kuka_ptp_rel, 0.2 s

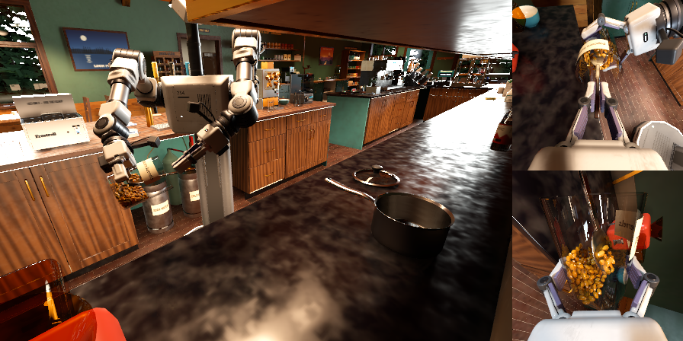R joints 117 -17 65 115 -24 -14, 818 26 176, 70 52 -50, 55 6 83, 88. L joints 125 4 75 75 -48 63, 751 125 212, 42 -72 -55, -86 -50 1, 7. Torso joints 735. Camera 1312 348 434, -92 -5 -39, -5 100 -2

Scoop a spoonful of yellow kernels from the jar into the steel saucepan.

R: GRIP(78.0)
L: PTP_REL {A1 0.54, A2 0.94, A3 0.84, A4 -1.08, A5 -0.17, A6 -0.20}
L: GRIP(0.0)
